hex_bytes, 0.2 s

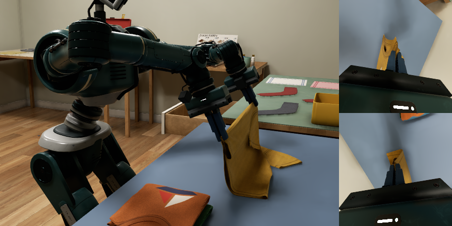R 140 305 949, 39 90 -18, -83 43 36, 3. L 298 299 1305, 49 87 2, 82 -45 -35, 4. Base. Camera 1262, 0 25 97, 100 -1 0

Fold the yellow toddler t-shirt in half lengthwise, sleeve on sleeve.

7F794686D7DA7F280BFD37EB6C386D800800800FE4800800800
